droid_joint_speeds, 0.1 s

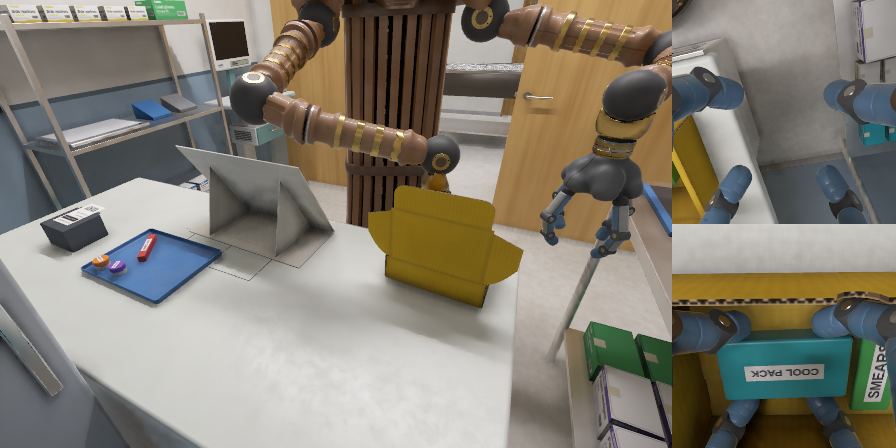R joints 17 74 -106 99 71 -77 67, 570 75 20, 0 0 -100, 94 34 0, 74, tips 0 -48 178, 46 -5 177, -4 46 177, -48 4 178. L joints 69 79 -98 113 77 -87 -33, 604 375 139, 0 0 -100, -21 98 0, 89, tips 0 54 179, 55 0 179, 0 -54 179, -55 0 179. Torso joints 375. Base. Camera 1256 -55 549, -85 -11 -52, -11 99 -4

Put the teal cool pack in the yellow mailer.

[0.00, 0.00, 0.00, 0.00, 0.00, 0.00, 0.00, 0.61, 0.000, -0.014, 0.000, 0.011, -0.001, 0.000, 0.006, 0.011, 0.001, -0.014, -0.003, 0.000, 0.00, 0.00, 0.00, 0.00, 0.00, 0.00, 0.00, 0.54, 0.000, 0.000, 0.000, 0.000, 0.000, 0.000, 0.000, 0.000, 0.000, 0.000, 0.000, 0.000, 0.000, 0.000, 0.000, 0.00]
